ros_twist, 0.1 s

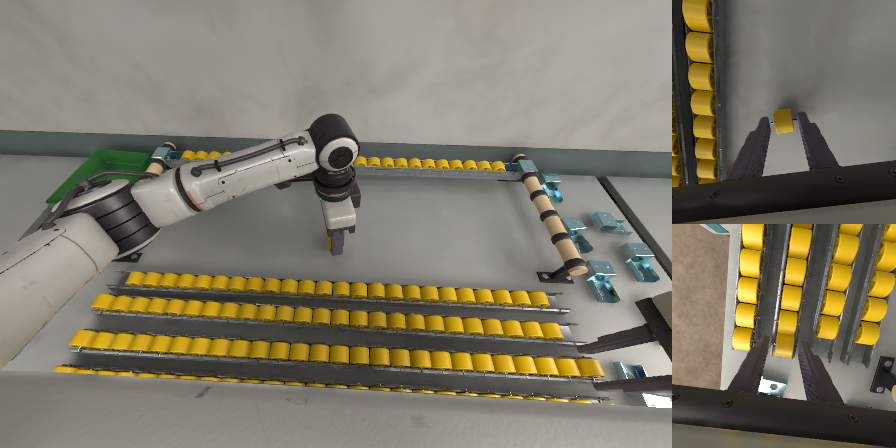R 223 -417 45, 0 9 -100, 100 0 0, 42. L 450 22 33, 0 0 -100, 97 25 0, 40. Base. Head 3 54. Camera 143 4 526, 58 3 -81, 5 -100 0

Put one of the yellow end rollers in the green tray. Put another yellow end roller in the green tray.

right_twist: {linear: {x: 0.000, y: 0.000, z: 0.000}, angular: {x: 0.00, y: 0.00, z: 0.00}}
right_gripper: {position: 0.003}
left_twist: {linear: {x: 0.000, y: 0.000, z: 0.000}, angular: {x: 0.00, y: 0.00, z: 0.00}}
left_gripper: {position: 0.000}
cmd_vel: {linear: {x: 0.000, y: 0.000}, angular: {z: 0.00}}
head: {pan: 0.00, tilt: 0.00}
